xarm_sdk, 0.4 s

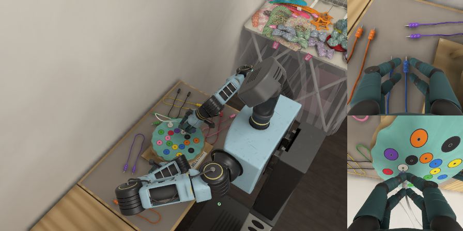R 377 -41 170, 48 18 -86, -35 94 0, 0, tips 19 -2 132, 19 7 133, -19 8 132, -19 -4 132. L 375 201 49, 55 19 -82, 33 -94 0, 14, tips 19 15 131, 19 -15 131, -19 -15 131, -19 15 131. Base. Camera -92 681 1360, 36 -49 -79, -80 -60 0
right.set_servo_cartesian([376.6, -41.3, 169.6, 179.8, 30.9, -159.4])
right.set_gripper_position(0)
right.move_thumb(18.6, -2.3, 131.9)
right.move_index(18.6, 7.1, 133.2)
right.move_middle(-18.6, 8.0, 132.0)
right.move_ring(-18.6, -3.5, 131.5)
left.set_servo_cartesian([375.4, 201.2, 49.0, 180.0, -35.4, 19.5])
left.set_gripper_position(110)
left.move_thumb(18.6, 15.4, 131.3)
left.move_index(18.6, -15.3, 131.0)
left.move_middle(-18.6, -15.4, 131.1)
left.move_ring(-18.6, 15.3, 131.0)
base.move(0.0, 0.0, 0.0)

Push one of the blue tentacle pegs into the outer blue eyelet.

right.set_servo_cartesian([378.1, -40.9, 165.5, 179.8, 30.9, -159.3])
right.move_thumb(18.6, 19.8, 117.8)
right.move_index(18.6, -28.8, 108.2)
right.move_middle(-18.6, -24.1, 110.7)
right.move_ring(-18.6, 27.8, 109.4)
left.set_servo_cartesian([375.6, 201.8, 48.7, 180.0, -35.4, 19.5])
left.set_gripper_position(112)
left.move_thumb(18.6, 15.7, 131.2)
left.move_index(18.6, -15.5, 131.1)
left.move_ring(-18.6, 15.5, 131.1)
base.move(-0.2, -0.2, 0.0)
